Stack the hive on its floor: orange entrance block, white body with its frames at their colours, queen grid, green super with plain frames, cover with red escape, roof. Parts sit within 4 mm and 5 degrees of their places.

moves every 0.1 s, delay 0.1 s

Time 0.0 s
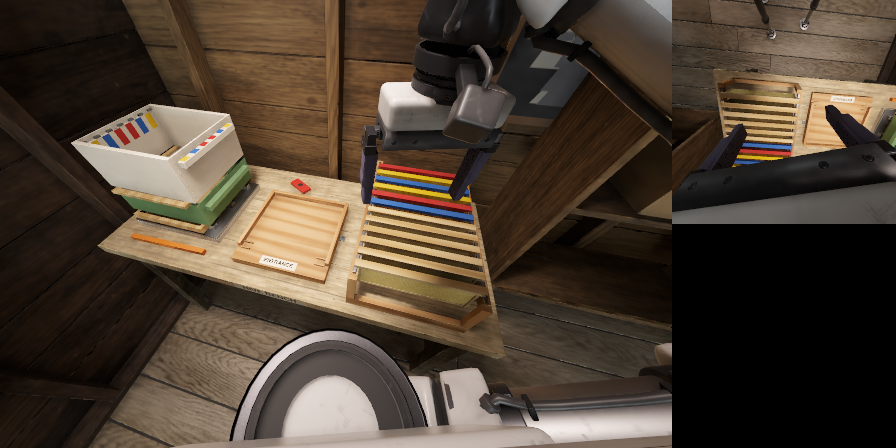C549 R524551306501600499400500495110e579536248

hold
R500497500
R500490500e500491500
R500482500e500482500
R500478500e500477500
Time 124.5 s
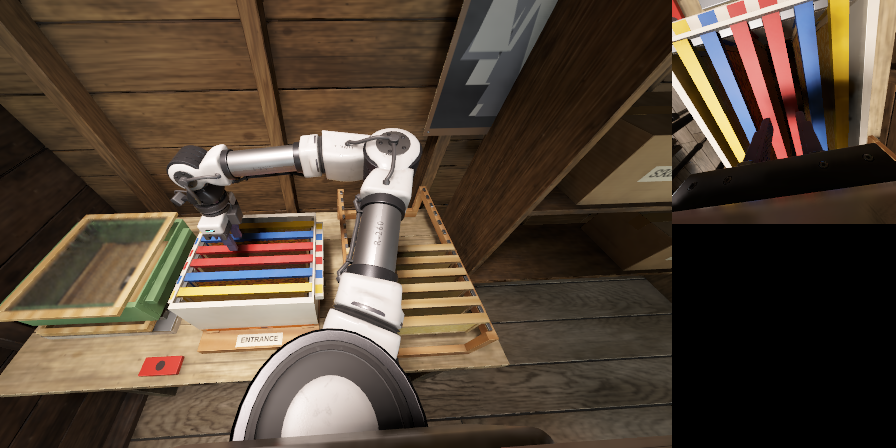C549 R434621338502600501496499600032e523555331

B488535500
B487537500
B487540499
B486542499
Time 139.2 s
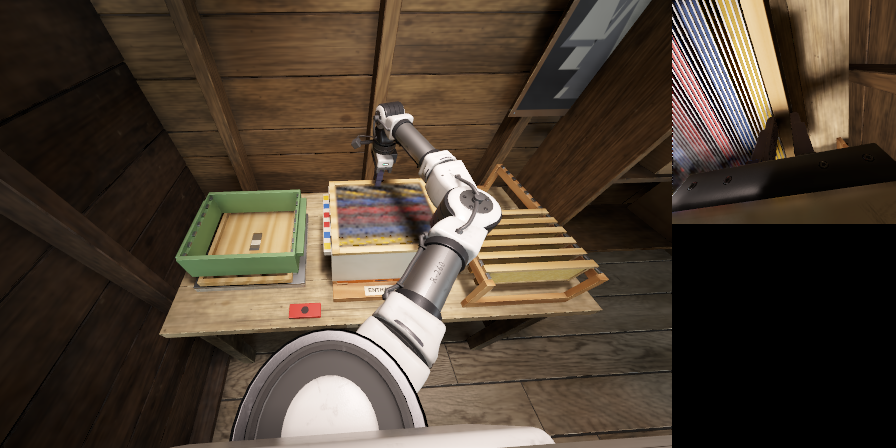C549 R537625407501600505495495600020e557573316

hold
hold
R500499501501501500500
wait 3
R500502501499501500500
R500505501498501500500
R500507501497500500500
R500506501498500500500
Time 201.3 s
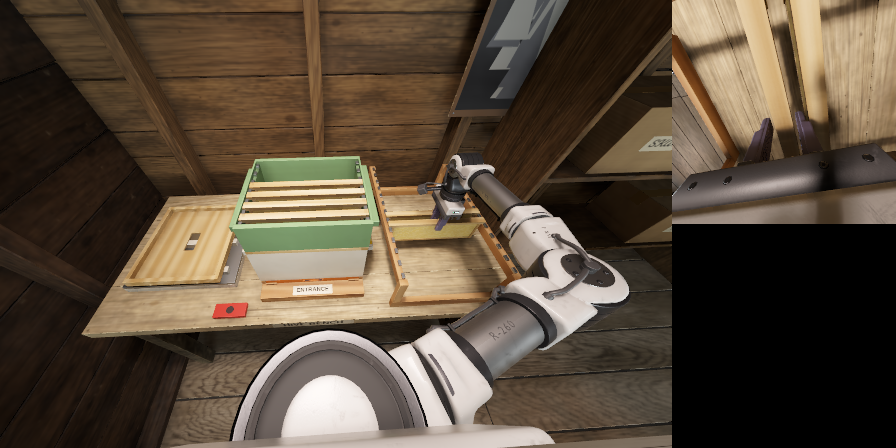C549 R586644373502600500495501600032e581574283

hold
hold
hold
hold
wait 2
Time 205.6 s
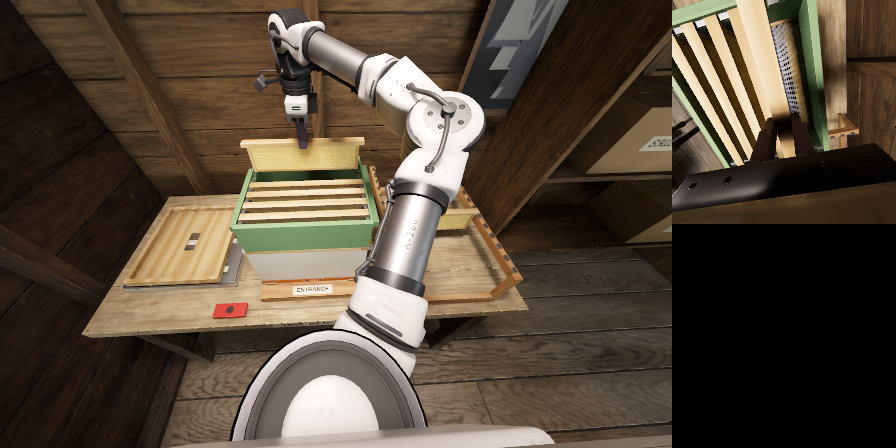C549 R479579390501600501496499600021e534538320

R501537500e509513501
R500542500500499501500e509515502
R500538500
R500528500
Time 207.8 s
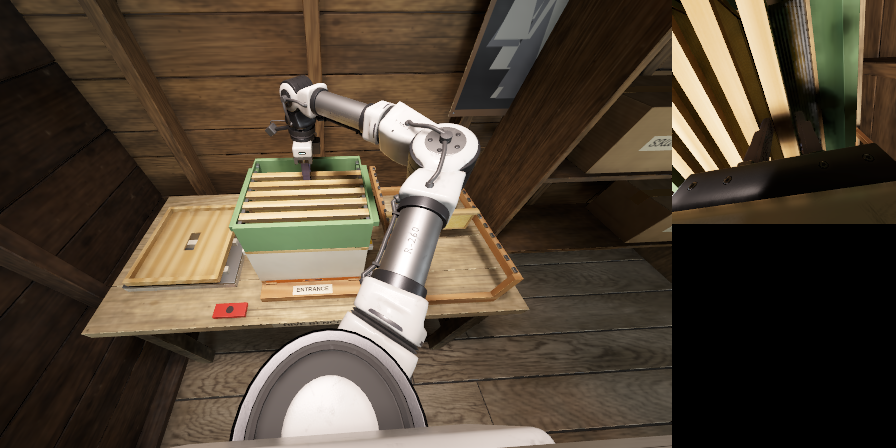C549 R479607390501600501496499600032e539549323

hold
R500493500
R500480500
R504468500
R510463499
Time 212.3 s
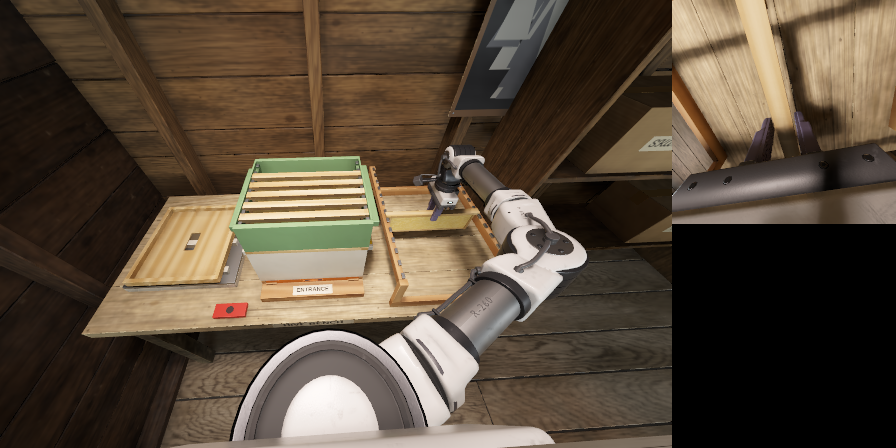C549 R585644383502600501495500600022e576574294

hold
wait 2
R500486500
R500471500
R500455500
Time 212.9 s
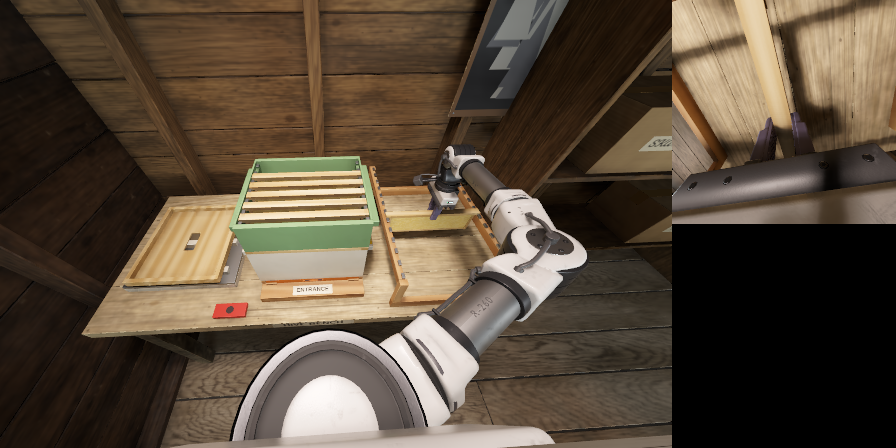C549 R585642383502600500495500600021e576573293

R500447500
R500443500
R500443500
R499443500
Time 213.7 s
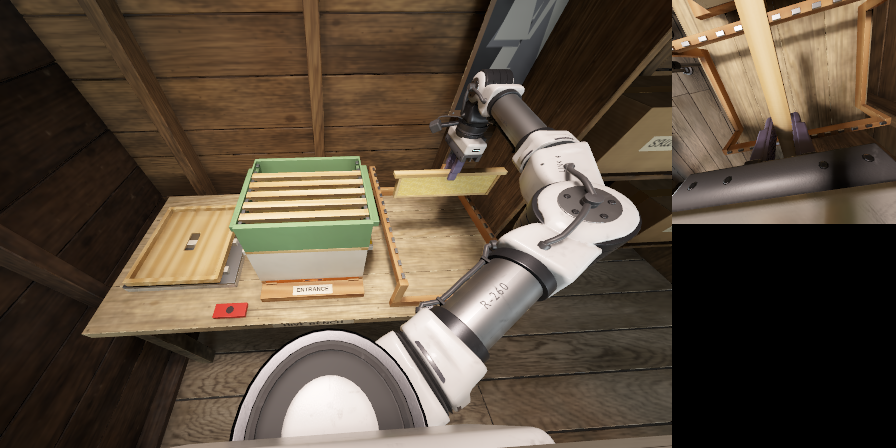C549 R584598384502600501495499600021e571552294

R472451504
R463459505
R456468506
R450478507
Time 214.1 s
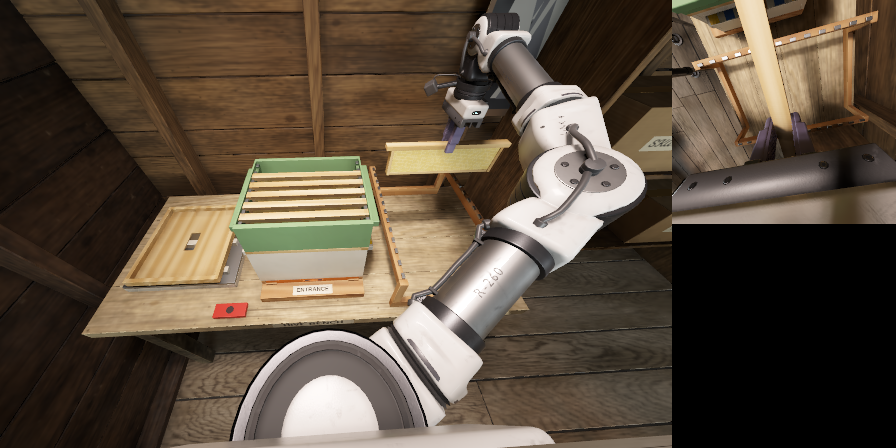C549 R572578385502600501495499600021e565542297

R446486508
R444494508
R444500508
R444504508
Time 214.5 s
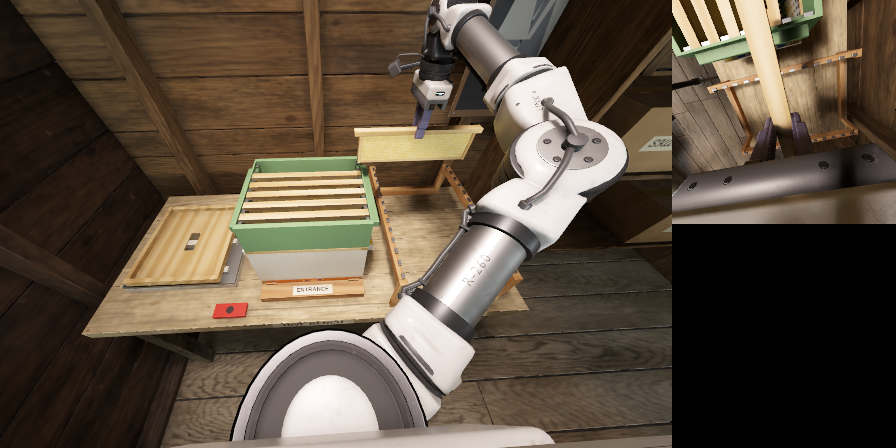C549 R551571389502600501495499600021e559538302

R444505508
R444506508
R444506508
R444507508
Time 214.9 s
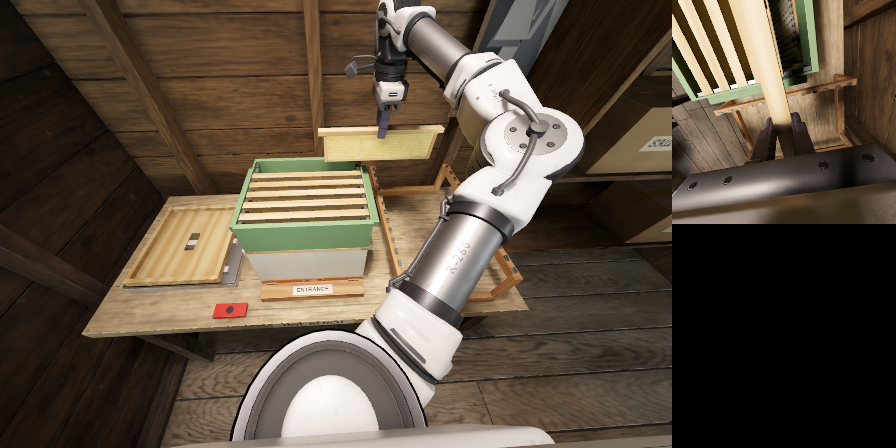C549 R527573392502600501495499600021e552537308

R444506508
R444506508
R445506508
R445506508
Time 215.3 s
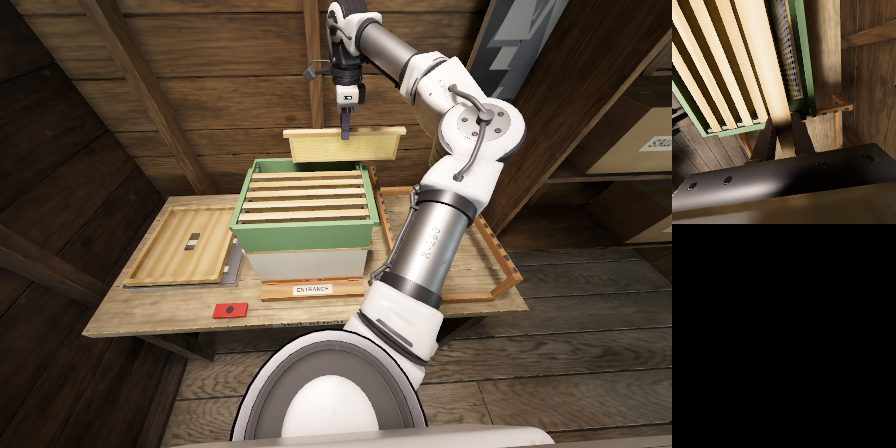C549 R504576396502600501495499600021e542538316

R447506508
R455504507
R467503505
R483501502
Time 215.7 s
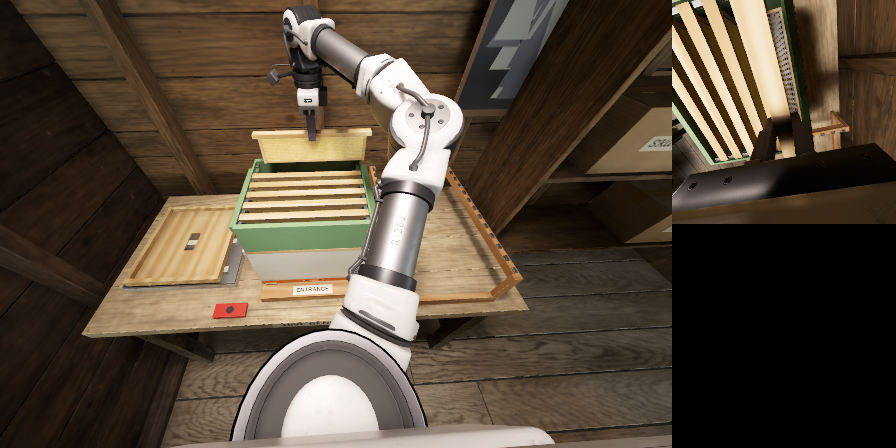C549 R482579399502600502495499600021e529540324

R495500500500501500500
hold
hold
R500512500
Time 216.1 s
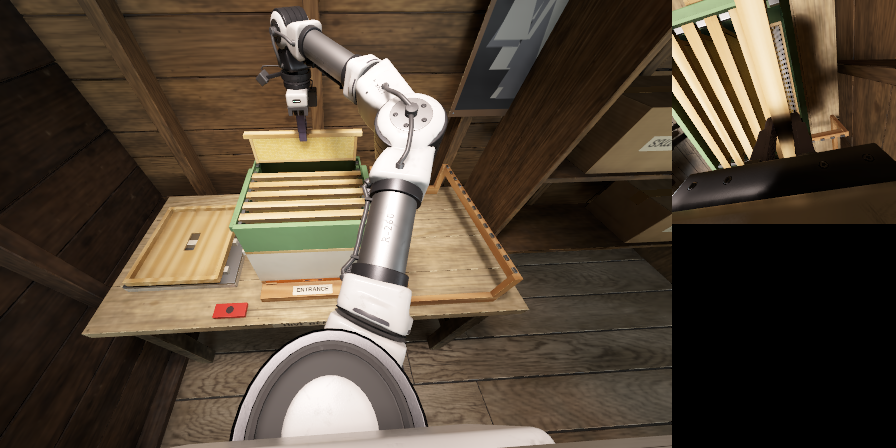C549 R478579400502600502496498600021e525540325

R500525500
R501539501
R500544501e510515502
R500540500
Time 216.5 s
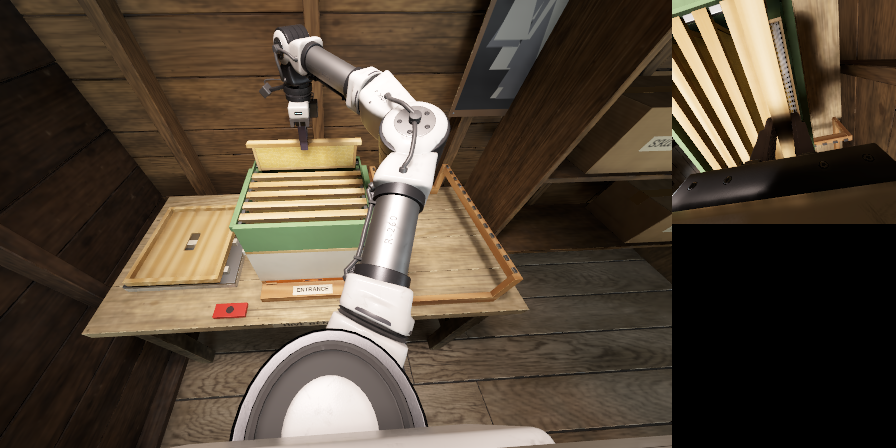C549 R478588400502600502496498600021e528544326

R500528500
R500515500
hold
hold
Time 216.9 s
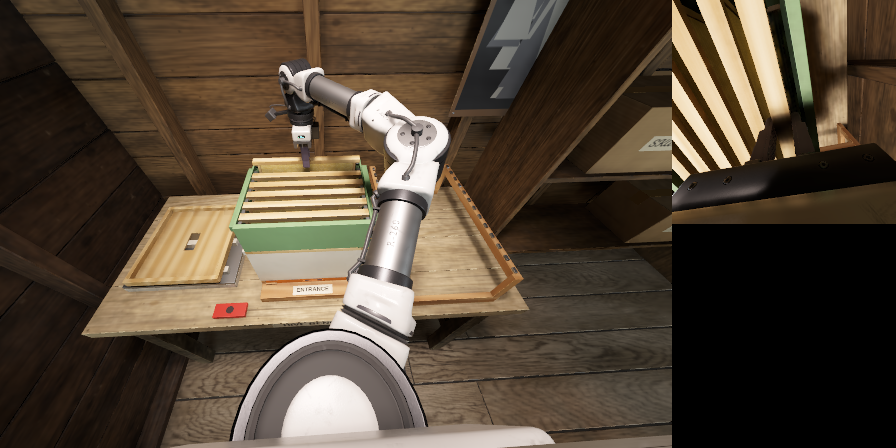C549 R478601400502600501496499600021e530548327

hold
R501500500500499501500
R501501500
R501506500
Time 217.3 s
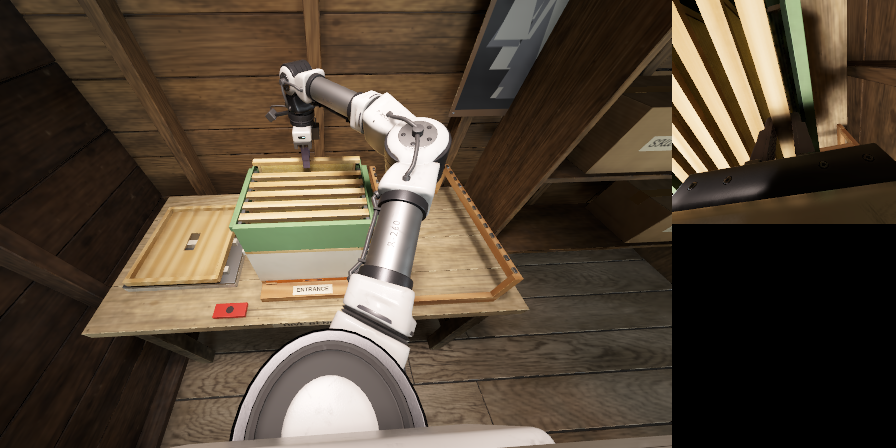C549 R478601400501600502495499600021e531549327

R500511499
R500514500
R500513500
R500507500
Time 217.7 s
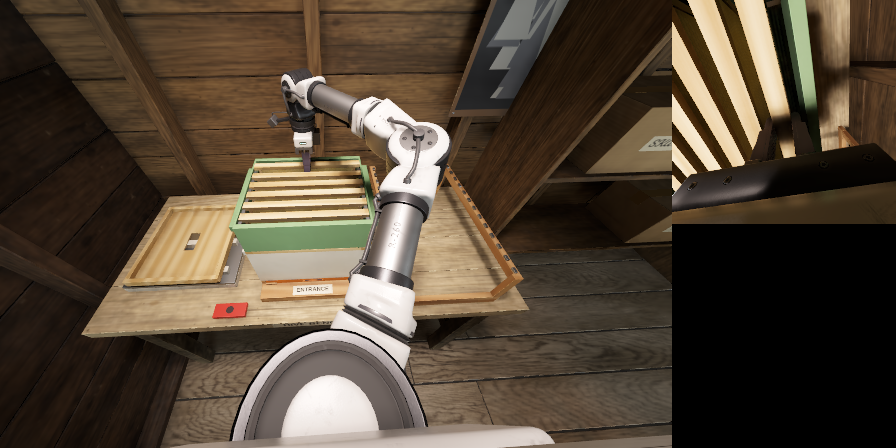C549 R478606400501600501495499600021e532550327

hold
hold
R500500500500500500511
hold
hold
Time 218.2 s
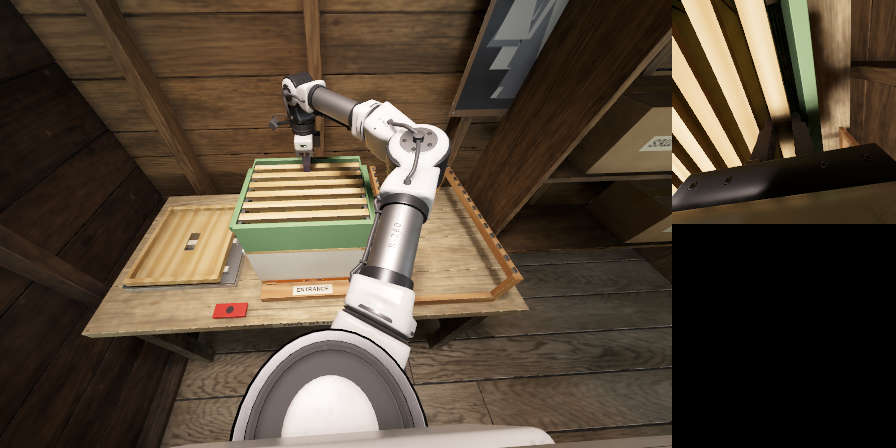C549 R478607400501600501495499600022e532551327

hold
R500499500
R500492500
R500483500
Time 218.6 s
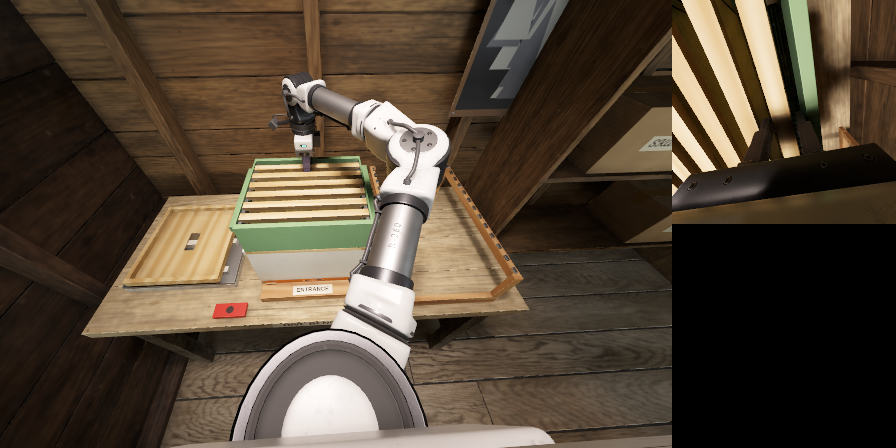C549 R478607400501600501495499600032e532551327

R500474500
R500470500
R499473500
R499480500
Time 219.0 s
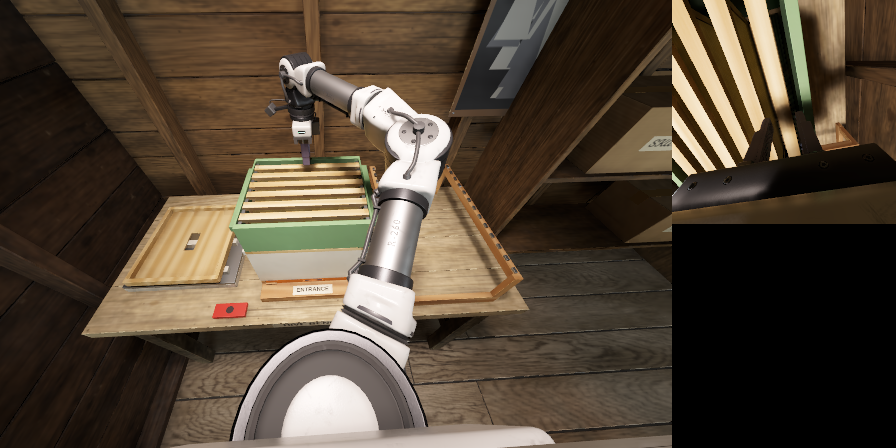C549 R478596400501600502495498600032e531547326

R500490500
R501496500
hold
hold
hold
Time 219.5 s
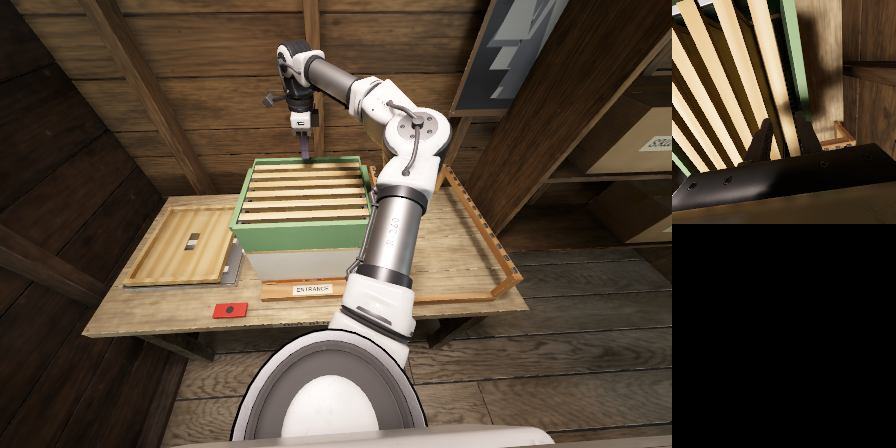C549 R478592400501600502495499600032e529545326

B500503500
B499507500
R499500500 B499511500
B498516500
B497520500
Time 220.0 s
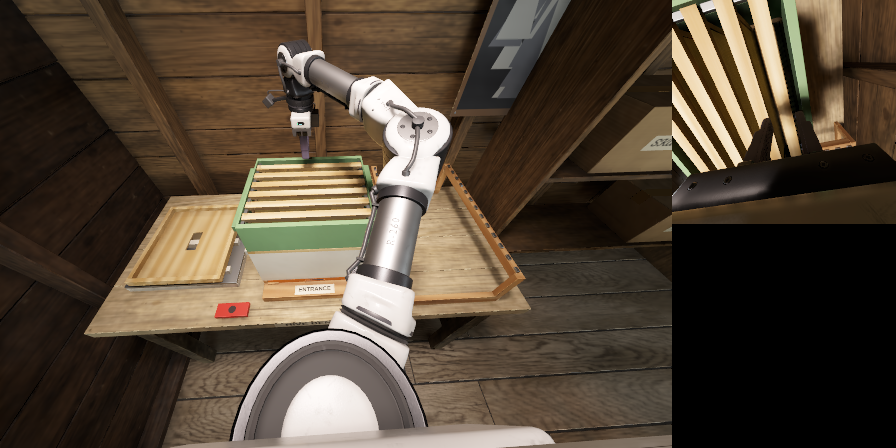C549 R478592400501600502495499600032e529545326

B497525500
B497528500
B496532500
B495535499
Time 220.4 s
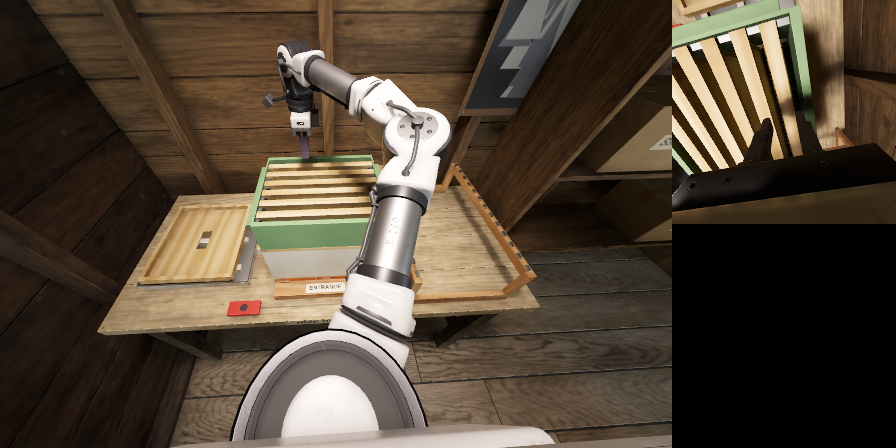C549 R478592400501600502495498600032e529545326

B495539499
B495541500
B495543500
B495544500
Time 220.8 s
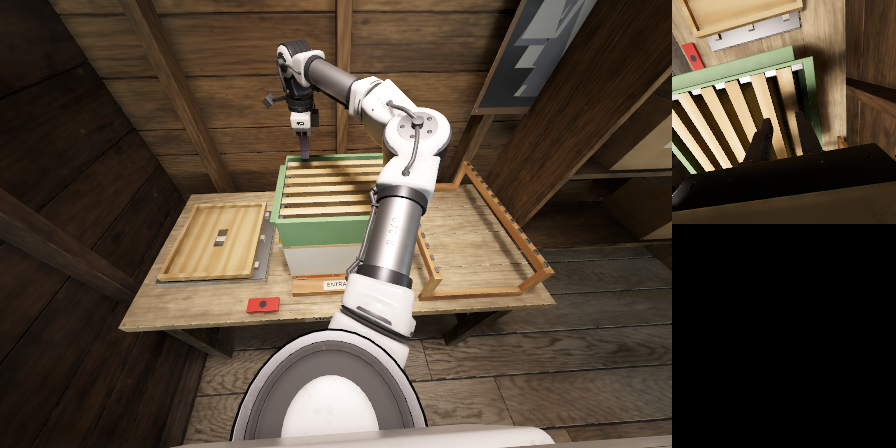C549 R478592400501600502495498600032e529545326

B494545499
B494545500
B494545500
B495545500
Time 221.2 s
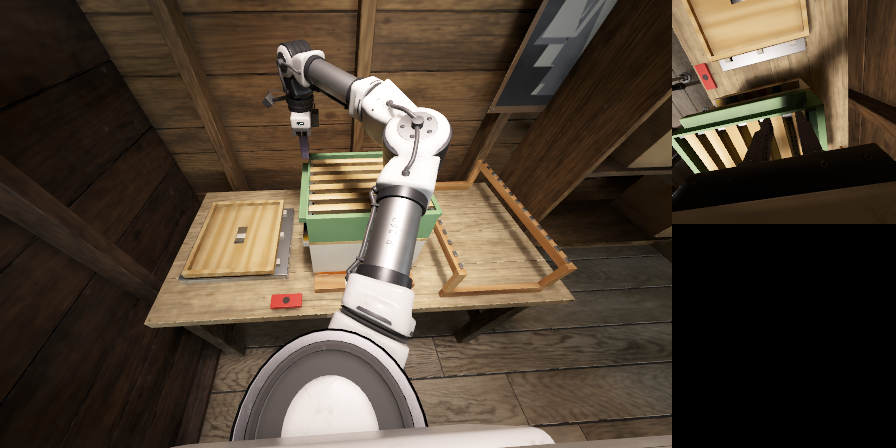C549 R478592400501600502495499600032e529545326

B495544499
B495543499
B495541500
B495539500
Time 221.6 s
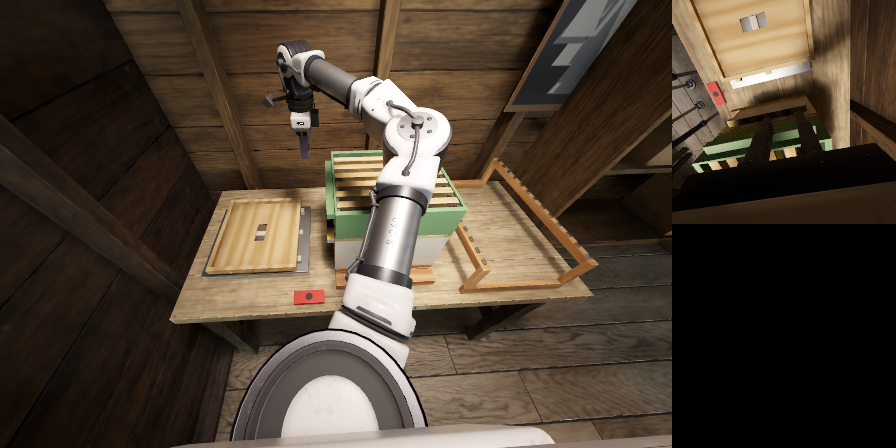C549 R478592400501600502495499600032e529545326

B495535500
B496532500
B497529500
B497525500
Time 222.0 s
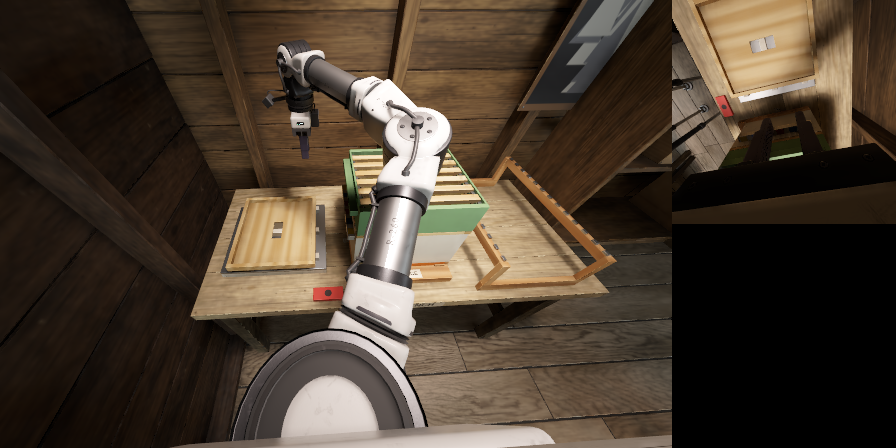C549 R478592400501600502495498600032e529545326

B497521500
B498516500
B499511499
B499507499
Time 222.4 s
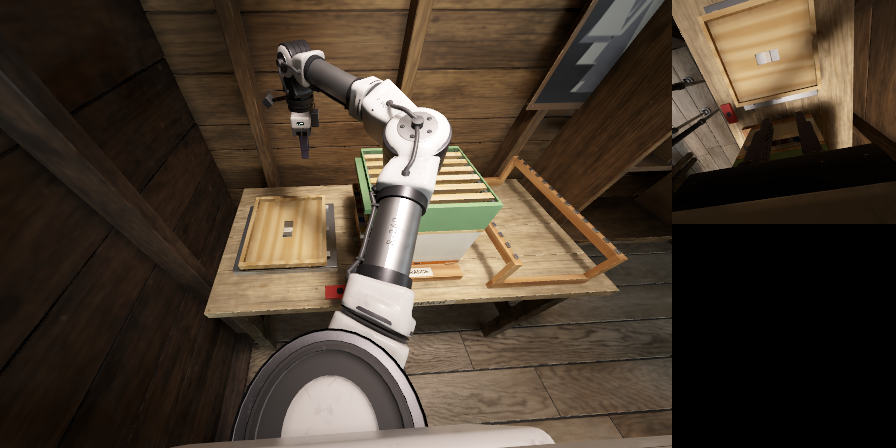C549 R478592400501600502495498600032e529545326

hold
hold
hold
hold
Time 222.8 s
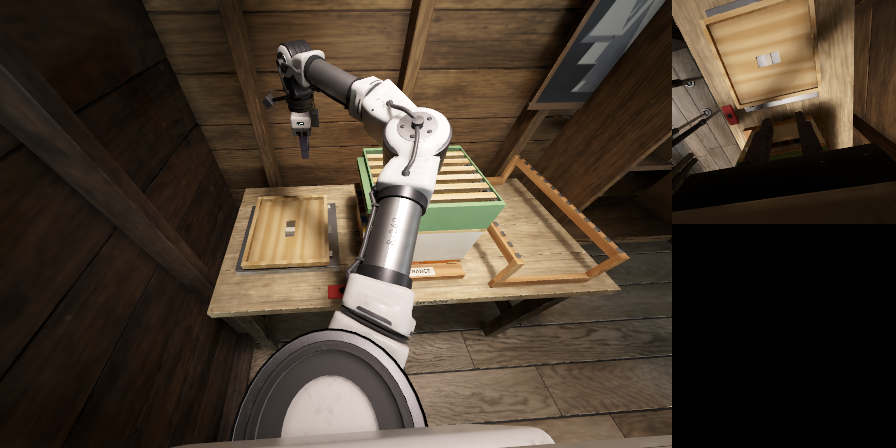C549 R478592400501600502495498600032e529545326

hold
hold
R494507499500505500500
R487514498500510500500
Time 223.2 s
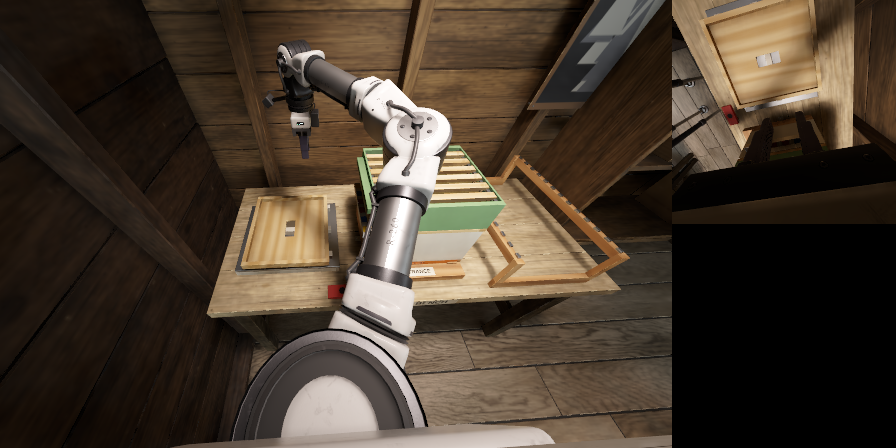C549 R478592400501600502496498600032e529545326

R480522497500515500500
R477526496500518500500
R475528495500519500500
R475528496500519500500
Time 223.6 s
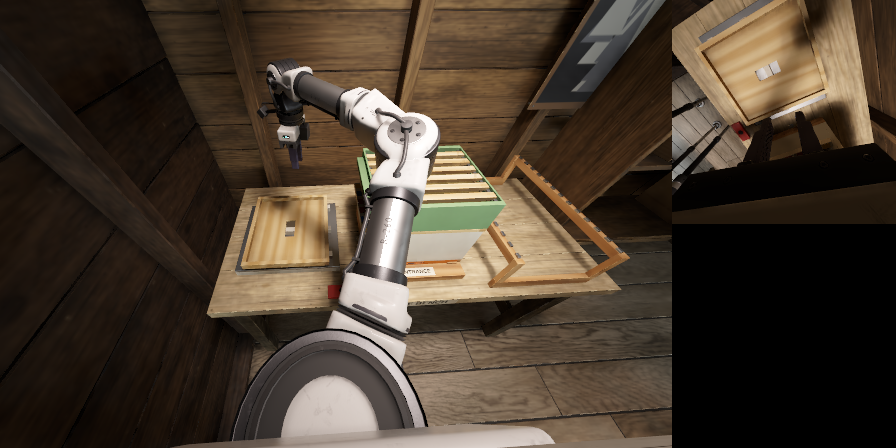C549 R470602399501600502518498598032e527547328

R475528496500519500500
R475528496500520500503
R475528496500520500500
R475527496500519500500
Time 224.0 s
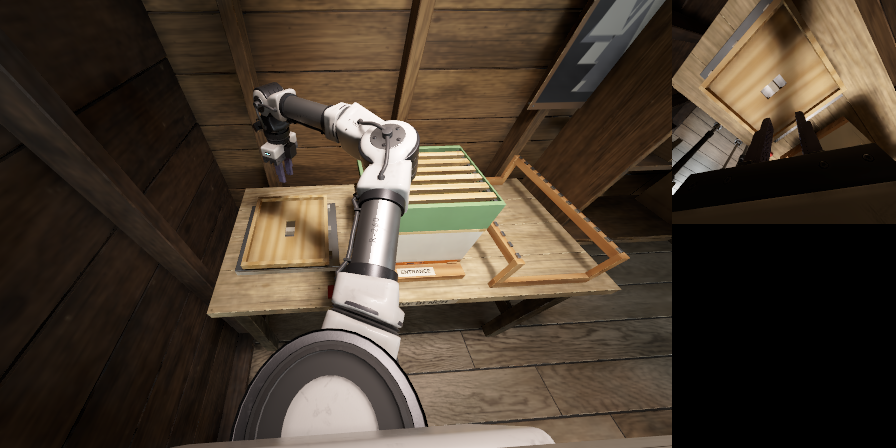C549 R459613397501600501545498589032e522551331

R475527496500519500500
R475528496500520500500
R475528496501520501500
R475528496501519501500
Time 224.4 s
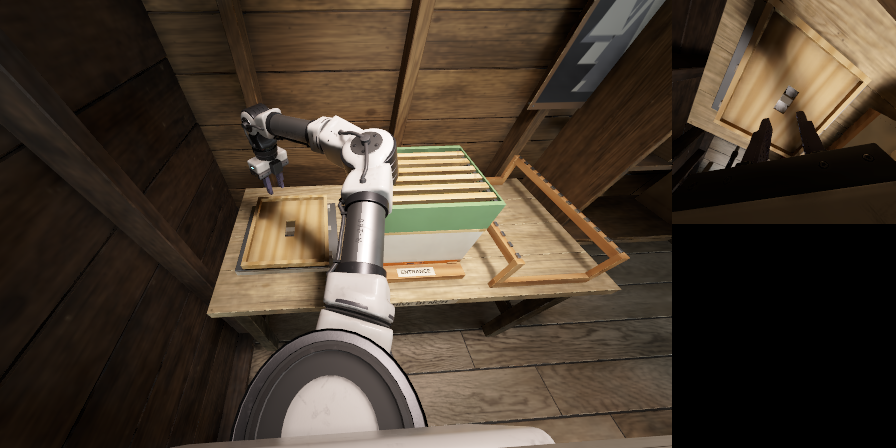C549 R449625396501600501568498573035e515556333

R475527496500519500500
R476528496500520500500
R475528495500520500500
R475528495500519500500
